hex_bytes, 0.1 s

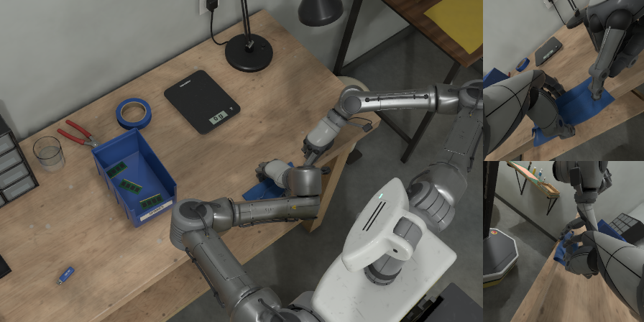R 304 1552 934, -13 98 -12, -73 -17 -66, 0, tips 27 86 102, 31 118 131, 5 43 71, -10 41 64. L 191 1569 858, -1 100 1, 62 1 -78, 70, tips 11 -7 134, 25 -93 135, 7 -94 135, -11 -92 131. Base. Camera 1586, 5 86 51, 100 -5 0

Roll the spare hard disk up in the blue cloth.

7FB854828800800800FFF80080080080080080080080080080080080080080080080080080046A7FA83F8008047D18008007DC7FC8007DB800800800800
